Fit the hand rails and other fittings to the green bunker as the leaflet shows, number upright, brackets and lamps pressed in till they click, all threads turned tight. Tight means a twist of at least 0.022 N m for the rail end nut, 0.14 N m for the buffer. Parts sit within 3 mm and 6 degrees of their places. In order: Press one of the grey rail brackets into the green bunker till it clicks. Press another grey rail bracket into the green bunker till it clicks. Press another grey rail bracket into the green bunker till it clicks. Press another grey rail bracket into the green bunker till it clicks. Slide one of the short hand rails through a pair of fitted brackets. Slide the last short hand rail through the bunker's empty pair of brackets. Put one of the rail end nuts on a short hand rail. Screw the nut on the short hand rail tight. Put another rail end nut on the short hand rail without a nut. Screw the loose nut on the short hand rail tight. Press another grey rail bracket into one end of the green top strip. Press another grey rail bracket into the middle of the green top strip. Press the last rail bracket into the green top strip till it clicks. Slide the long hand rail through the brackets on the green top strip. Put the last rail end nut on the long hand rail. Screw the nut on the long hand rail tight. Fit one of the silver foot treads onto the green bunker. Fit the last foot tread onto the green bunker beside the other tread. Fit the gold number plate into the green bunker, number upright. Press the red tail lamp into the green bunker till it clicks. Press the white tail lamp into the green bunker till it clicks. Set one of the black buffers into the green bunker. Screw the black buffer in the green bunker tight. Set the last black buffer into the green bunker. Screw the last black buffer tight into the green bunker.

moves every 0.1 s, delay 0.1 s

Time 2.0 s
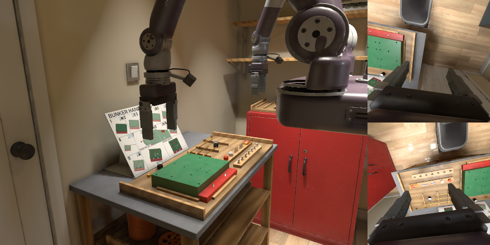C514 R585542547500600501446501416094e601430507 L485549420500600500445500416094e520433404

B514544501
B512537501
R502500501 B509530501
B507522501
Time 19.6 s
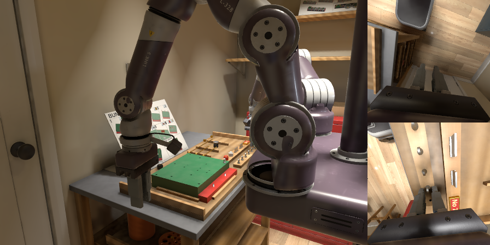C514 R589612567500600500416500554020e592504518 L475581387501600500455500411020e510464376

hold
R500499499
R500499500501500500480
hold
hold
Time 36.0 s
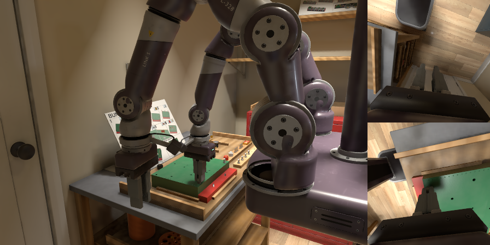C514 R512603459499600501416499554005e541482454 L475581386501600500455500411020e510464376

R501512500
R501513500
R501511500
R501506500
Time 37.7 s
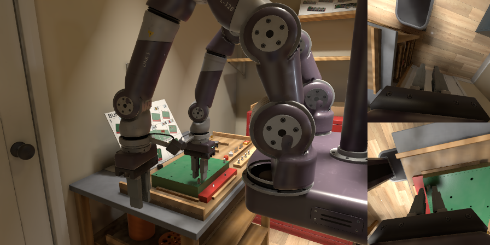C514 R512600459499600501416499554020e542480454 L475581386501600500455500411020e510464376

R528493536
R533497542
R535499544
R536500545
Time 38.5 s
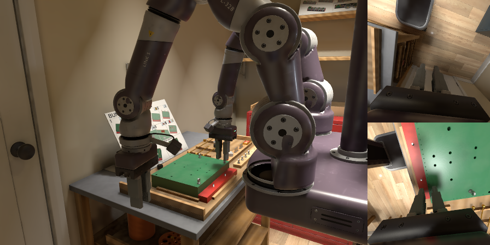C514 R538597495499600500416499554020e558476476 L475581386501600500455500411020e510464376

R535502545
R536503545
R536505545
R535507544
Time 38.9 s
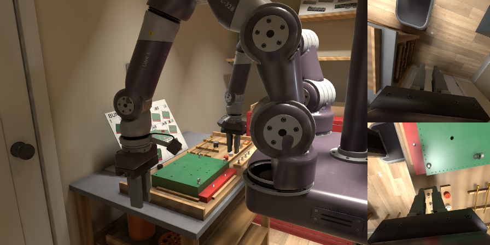C514 R553599515499600500416499554020e567478489 L475581386501600500455500411020e510464376

R535508544
R535507545
R535507544
R534507543
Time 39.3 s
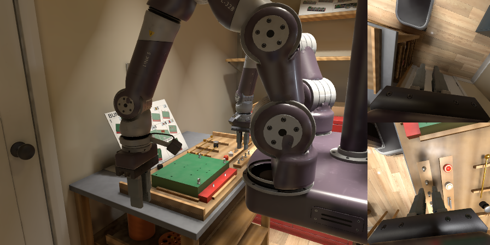C514 R567602535499600500416499554020e577483500 L475581387501600500455500411020e510464376

R528508535
R519508524
R510506513
R504503505
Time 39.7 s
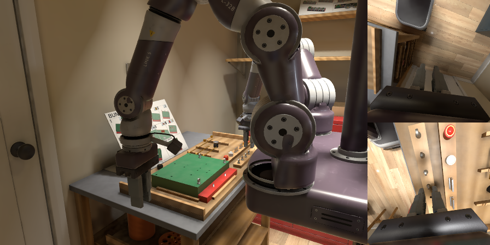C514 R576605548499600500416499554020e584490509 L475581387501600500455500411020e510464376

R501502500
hold
hold
hold
hold
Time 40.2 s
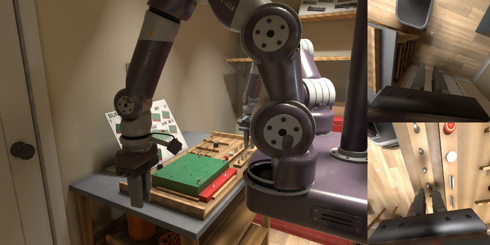C514 R577607549500600501416499554020e584492510 L475581387501600500455500411020e510464376

hold
R500498498
hold
R500499498
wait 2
R500503499
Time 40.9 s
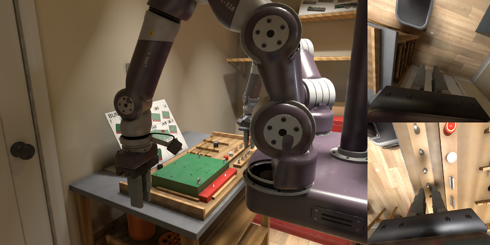C514 R577606549500600501416499554020e584492510 L475581387501600500455500411020e510464376

R500508499
R500511499
R501511499
R501507499
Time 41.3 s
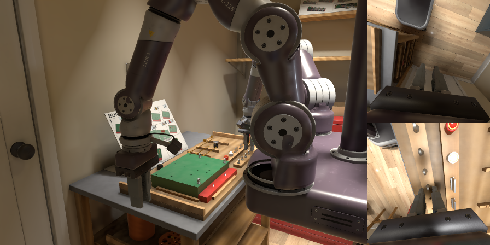C514 R577609549500600501416499554020e584494511 L475581387501600500455500411020e510464376

R501503499
hold
hold
R500499499500500500480
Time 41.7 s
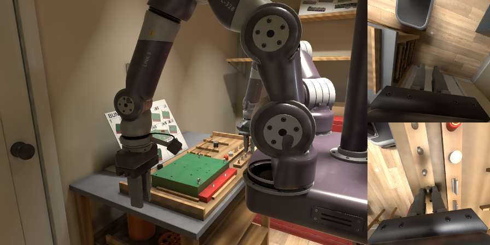C514 R577612549500600501416499554020e584496512 L475581387501600500455500411020e510464376

hold
hold
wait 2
R500496499
R500491499
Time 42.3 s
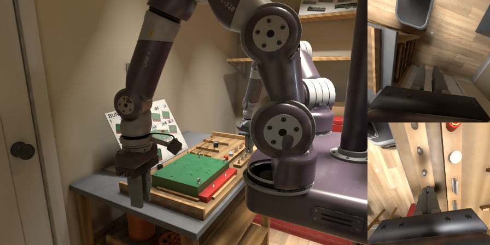C514 R577612549500600501416499554004e584496512 L475581387501600500455500411020e510464376

R500485499
R499480497
R490478490500499500500
R478480481500497500500
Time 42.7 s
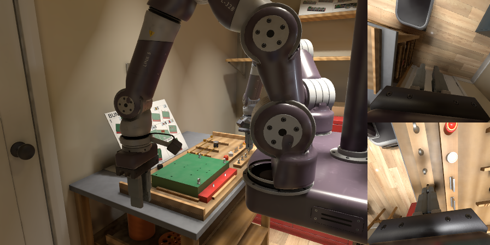C514 R577607549500600501416499554005e584492509 L475581387501600500455500411020e510464376

R467486473500495500500
R459492468499493500500
R456494465499493500500
R456494465499493501500
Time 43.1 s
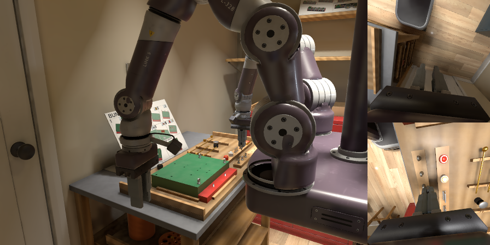C514 R566601540500600502413499550005e576485502 L475581387501600500455500411020e510464376

R457494464499493501500
R457495464500493501500
R456496465500493501500
R456498465499493501500
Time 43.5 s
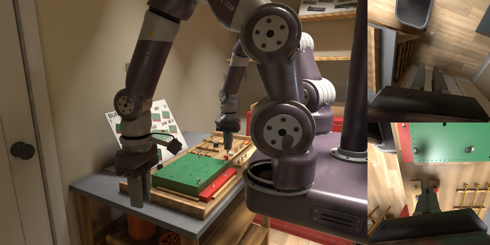C514 R548599524500600501408500540005e565481492 L475581387501600500455500411020e510464376

R456499465499494501500
R456499465499494501500
R456500465499493501500
R456500465500493501500
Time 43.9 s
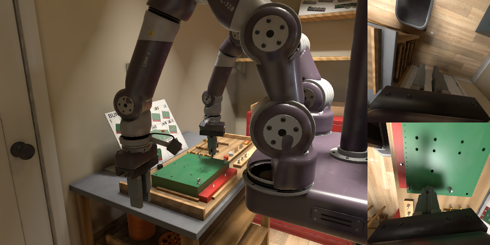C514 R529598509500600501405500531005e554481483 L475581386501600500455500411020e510464376

R456500465500493501500
R455500465499493501500
R456500465499493501500
R457500466499493501500
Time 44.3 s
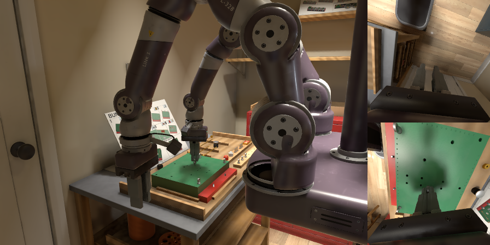C514 R508598491500600501402500520005e543484472 L475581386501600500455500411020e510464376

R461500470500494501500
R467500474500495501500
R476500481499496501500
R486500489
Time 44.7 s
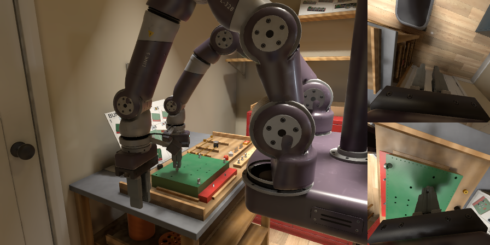C514 R493598479500600501401500512005e535489464 L475581386501600500455500411020e510464376

R494500496
hold
hold
hold
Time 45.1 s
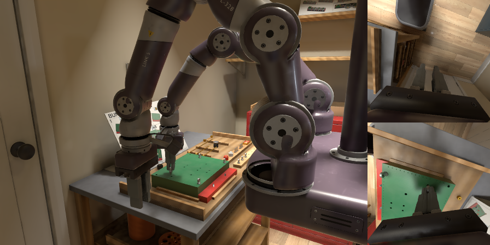C514 R487598475499600500400499509005e533490462 L475581386501600500455500411020e510464376

hold
hold
R502500501
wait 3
R501501500
R501504500
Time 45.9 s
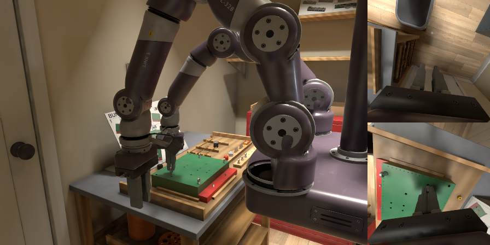C514 R487599475499600500400499509005e533490462 L475581386501600500455500411020e510464376

R502505500500503500500
R502504500500507500500
R502503500501512500500
R502503500501516500500
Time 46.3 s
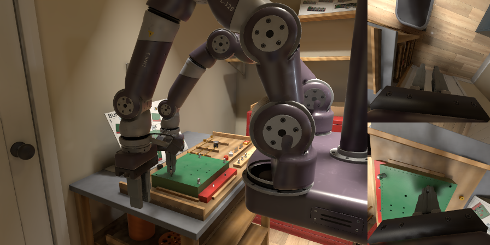C514 R488601475499600500401499514005e532492463 L475581386501600500455500411020e510464376

R502502500500518500500
R502501500500519501500
R502500500500519501500
R502500500500517500500
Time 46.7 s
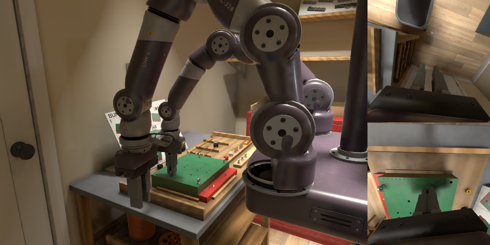C514 R488602475500600501407499536005e532492463 L475581386501600500455500411020e510464376

R502499500500511500500
hold
R501499500
hold
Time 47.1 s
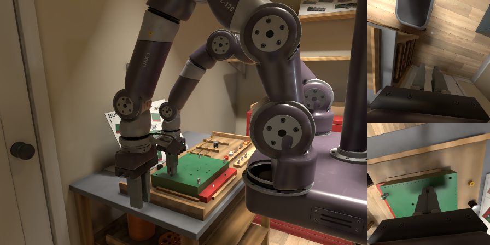C514 R488602475499600501416499555005e532492463 L475581386501600500455500411020e510464376

R501500500
R501502500
R501505500
R501508500
R501512500
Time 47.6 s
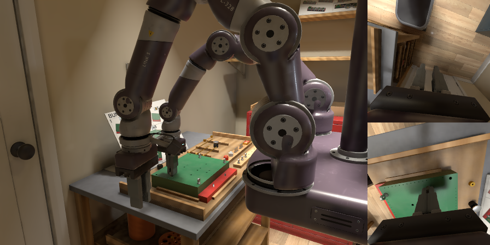C514 R488603475499600501416499554005e532493463 L475581386501600500455500411020e510464376

R501513500
hold
R501507500
R501501500
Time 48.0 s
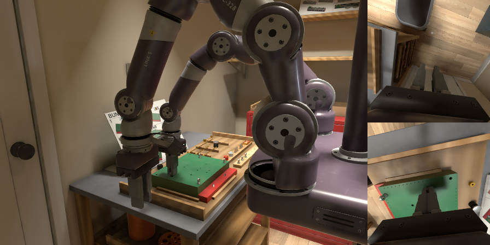C514 R488603475498600501416498554005e532493463 L475581386500600500455500411020e509464376

R501499500
R501498500
hold
hold
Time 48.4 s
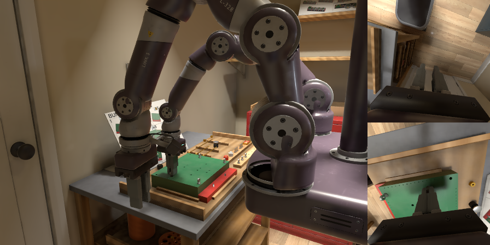C514 R488603475499600500416499554005e532493463 L475581386501600500455500411020e510464376

R501498500500500500515
hold
hold
hold
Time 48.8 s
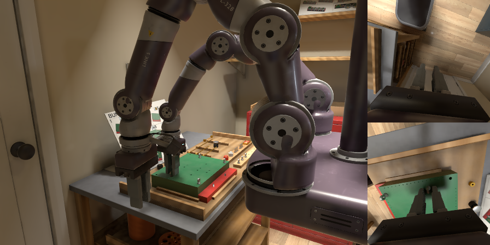C514 R488603475499600500416499554020e532492463 L475581386501600500455500411020e510464376

R501495500
R501489500
R505486506500492500500
R511488516500478500500
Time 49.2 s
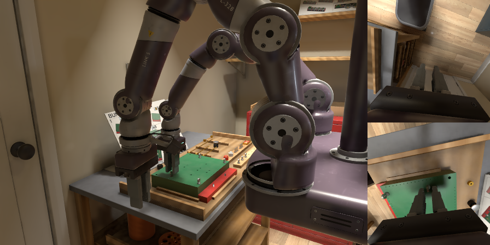C514 R488601475499600501416499554020e533491462 L475581386501600500455500411020e510464376

R515492525500468500503
R518497530500464499500
R519499533500463500500
R519499534500462500500
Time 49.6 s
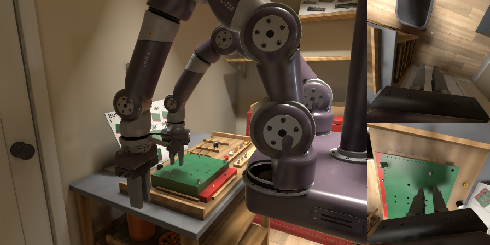C514 R493597484499600500401499515023e537488468 L475581386501600500455500411020e510464376

R519499534500462500500
R519499534501462500500
R519500533501462500500
R519499533501463499500
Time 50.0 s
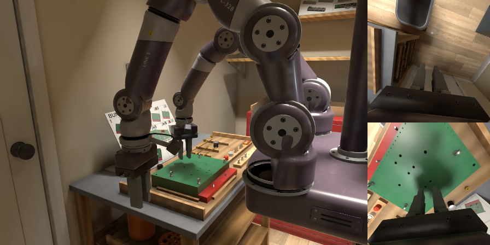C514 R501597500499600500408499460023e541488477 L475581386501600500455500411020e510464376

R519499533501463499500
R519499534501462500500
R519500534500462500500
R519500533500463500500
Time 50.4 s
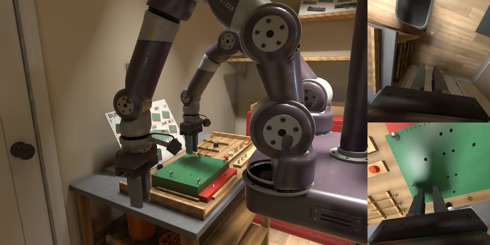C514 R507597513499600500438500421023e546489485 L475581386501600500455500411020e510464376

R519502532501463500500
R518503533501462500500
R519506532501462499500
R518508532501463500500
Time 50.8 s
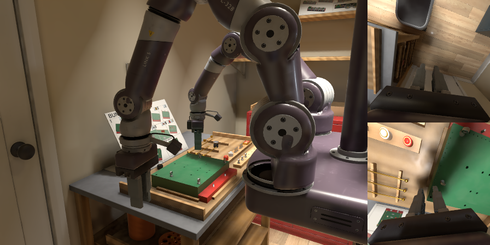C514 R516598529499600500497500400023e550492494 L475581386501600500455500411020e510464376

R518510532501463500500
R518510532501462500500
R518510531501463500500
R517510530501464500500
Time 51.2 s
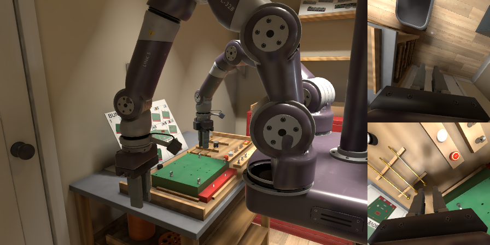C514 R523603544500600500551500414023e554499502 L475581387501600500455500411020e510464376

R514509524501470500500
R509508515501481500500
R504506508501490500500
R501504502
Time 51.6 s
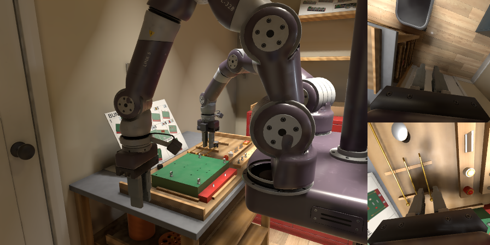C514 R529606554500600500581500441023e557506508 L475581387501600500455500411020e510464376

R500502499
hold
hold
hold
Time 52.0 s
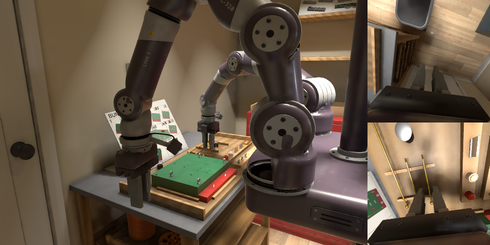C514 R529608555500600501584501446023e557507509 L475581387501600500455500411020e510464376

hold
hold
hold
R500498498
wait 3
R500504500500499500500
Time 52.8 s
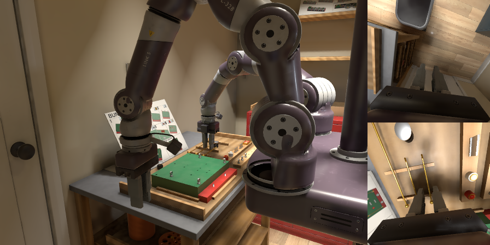C514 R529608555500600501584501446023e557507509 L475581387501600500455500411020e510464376

R500509499
R500512499500499500500
R500512499
R501509499
